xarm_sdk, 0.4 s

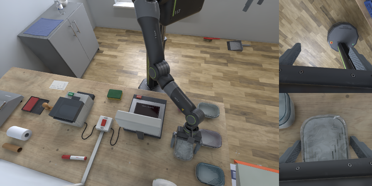R 666 -364 19, 35 -38 -85, -73 -68 1, 110. L 311 320 389, 0 0 -100, 0 -100 0, 110. Camera 663 -584 771, -47 23 -85, 52 85 -6
right.set_servo_cartesian([666.1, -364.4, 19.4, 179.6, -31.5, -46.7])
right.set_gripper_position(849)
left.set_servo_cartesian([311.1, 319.9, 388.7, 180.0, 0.1, -0.1])
left.set_gripper_position(850)

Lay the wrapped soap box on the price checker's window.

right.set_servo_cartesian([665.9, -364.5, 20.3, 179.7, -31.5, -46.7])
right.set_gripper_position(695)
left.set_servo_cartesian([310.8, 320.0, 388.8, 180.0, 0.1, -0.1])
